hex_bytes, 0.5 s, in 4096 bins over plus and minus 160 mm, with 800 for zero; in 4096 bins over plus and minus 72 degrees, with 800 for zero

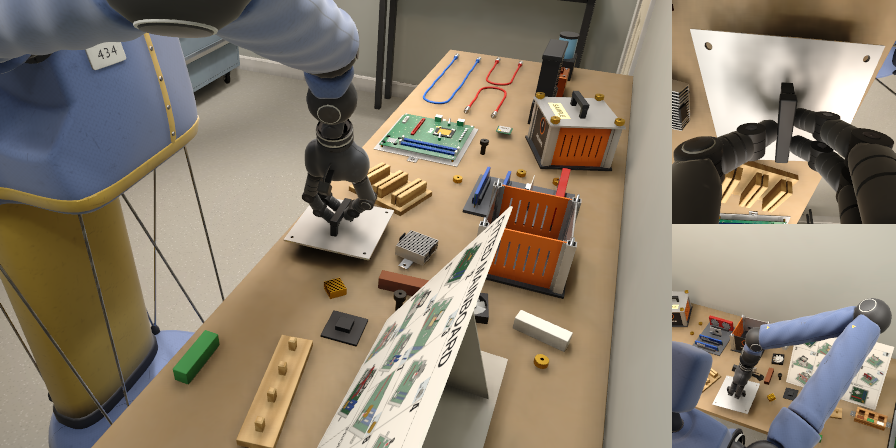R 14 594 896, 7 95 29, -94 -3 33, 9, tips 0 -16 176, 15 16 178, -15 16 178. Base. Camera 662, 0 57 82, 100 -1 0

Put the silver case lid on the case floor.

7075126138037FF80DFFF800800800800800800800800800800800800
